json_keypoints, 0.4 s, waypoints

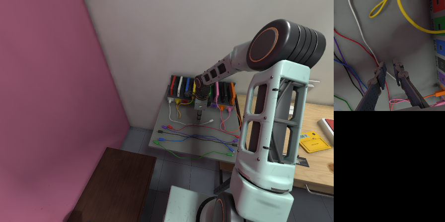R 537 87 45, 4 -9 -100, 100 -1 4, 19. Base. Camera -5 154 696, 63 16 -76, 24 -97 0
{"arm": {"points": [532.4, 97.2, 164.0, 517.7, 86.7, 43.7, 557.1, 86.3, 45.4]}, "base": [0.0, 0.0, 0.000]}

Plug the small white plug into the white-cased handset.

{"arm": {"points": [530.3, 83.8, 175.4, 524.1, 91.3, 54.2, 559.4, 74.2, 57.7]}, "base": [0.1, 0.0, 0.000]}
